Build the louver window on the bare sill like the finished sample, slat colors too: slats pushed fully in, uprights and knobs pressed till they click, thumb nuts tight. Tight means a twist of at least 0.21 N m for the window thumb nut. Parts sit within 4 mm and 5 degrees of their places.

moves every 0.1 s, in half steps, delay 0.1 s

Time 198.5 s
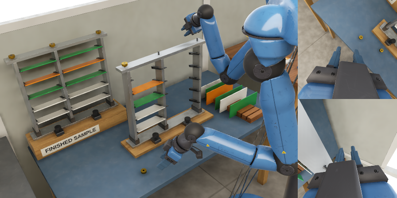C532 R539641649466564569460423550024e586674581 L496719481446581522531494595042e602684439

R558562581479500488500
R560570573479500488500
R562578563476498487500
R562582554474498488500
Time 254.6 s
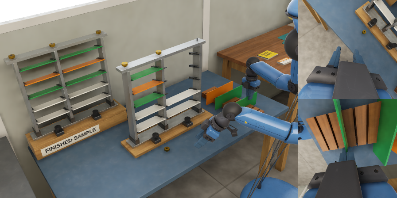C532 R632750640500600500443500582004e665688567 L537719511445581522528493596042e642684468

hold
R500488500
R500474500
R500458500
R497446499
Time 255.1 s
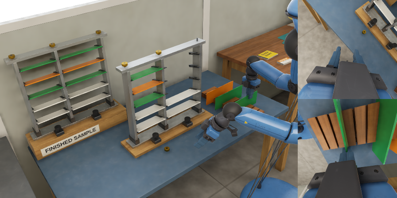C532 R632747640500600500442500582004e666688567 L537719511445581522528493596042e642684468

R487448495504500500500
R470454493510500502500
R445456483516500505500
R422454473520500510500
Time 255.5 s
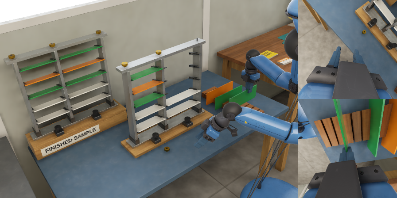C532 R629736639500600504442497582004e666688567 L537719511445581522528493596042e642684468

R409452464528498515500
R406450457532498520500
R407450452532498524500
R411450450534496528500
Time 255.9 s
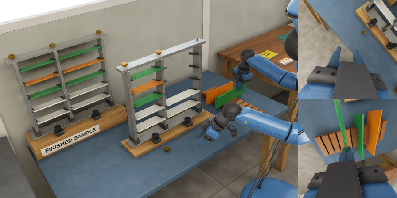C532 R610725632490596525444474578004e674687565 L537719511445581522528493596042e642684468

R415452448534496528500
R417452445532496529500
R416452443533494531500
R415450439534494532500
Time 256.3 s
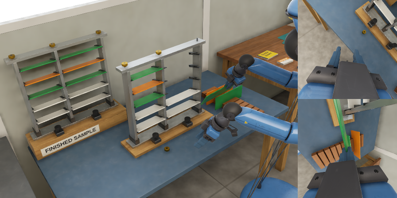C532 R593716622474585546449448568004e682686571 L537719511445581522528493596042e642684468

R413448436536494533500
R412448434537494535500
R415450439538494537500
R421454448536496533500
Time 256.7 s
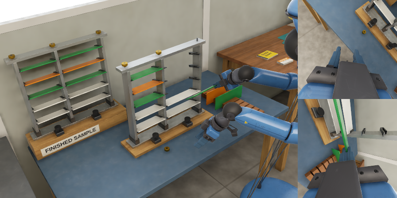C532 R574705608454561565463420548004e678687579 L537719511445581522528493596042e642684468

R436464460531496527500
R450476475521496521500
R462492501512496512500
R473504522
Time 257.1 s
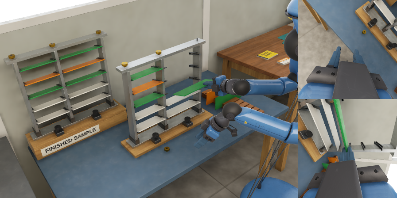C532 R557695597441528575484404523004e667688579 L537719511445581522528493596042e642684468

R486506520
R494504510
hold
hold
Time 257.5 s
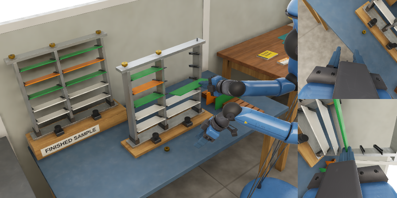C532 R553696601439526575485403521004e665688578 L537719511445581522528493596042e642684468

hold
R497500504499500503500
R495500507
R494502510
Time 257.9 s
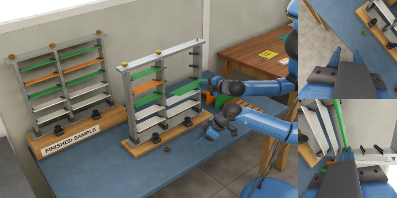C532 R553697601439526575486403522004e665688578 L537719511445581522528493596042e642684468

R492504511
R492504511
R494502510
R496502511
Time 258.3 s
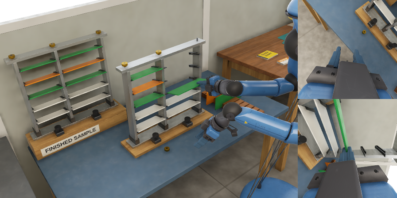C532 R551698604439526575486403522004e664688577 L537719511445581522528493596042e642684468

R497504513
R495506513
R491506513500502500500
R484508517500504500500
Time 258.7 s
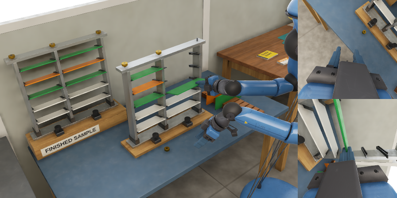C532 R549699607439526575486403522004e664688577 L537719511445581522528493596042e642684468

R479510521502506499500
R477508522502506499500
R477508525500506500500
R477508527
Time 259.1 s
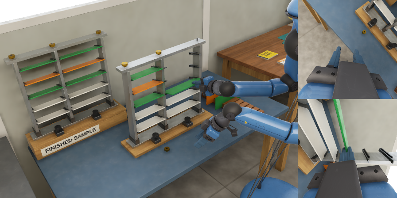C532 R545701611443525578486403521004e659688576 L537719511445581522528493596042e642684468

R481508525500502500500
R486506522
R488506517
R491504513
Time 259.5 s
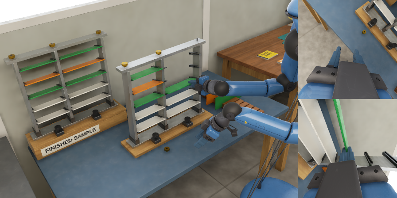C532 R541703617444525579486403521004e654688576 L537719511445581522528493596042e642684468

R493502508
R495502504
R498502505
hold
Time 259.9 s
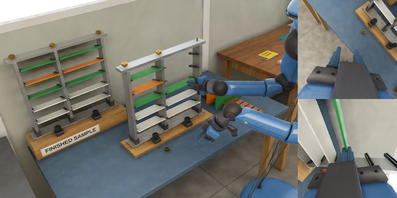C532 R540703618444525579486403521004e652688576 L537719511445581522528493596042e642684468

hold
hold
R499502503
hold
hold
hold
R499502503500500500516
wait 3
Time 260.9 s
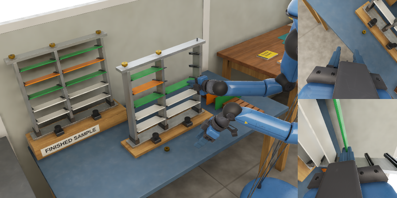C532 R540703618444525579486403521004e652688576 L537719511445581522528493596042e642684468

hold
hold
R503498496
R508494489
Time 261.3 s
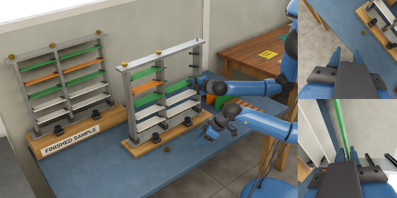C532 R539703619444525579486403521020e652688576 L537719511445581522528493596042e642684468

R517492480
R527490469497500499500
R536492469493500495500
R548506485485500487500
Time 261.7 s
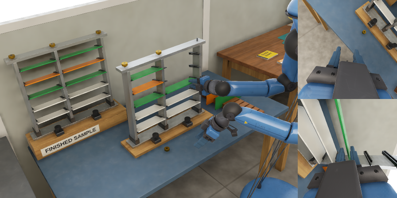C532 R542702615444526579486403521020e655688576 L537719511445581522528493596042e642684468

R561518506476502478500
R569528522465504470500
R571534536458506465504
R571540554456508461500
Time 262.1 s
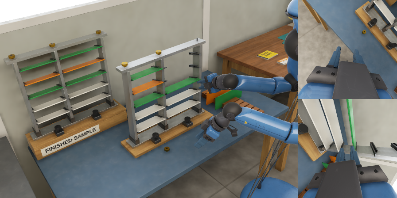C532 R556705614451548572471413539020e664688577 L537719511445581522528493596042e642684468

R567540569459508462500
R565538582463506469500
R566536588466504476500
R567536592470502479500
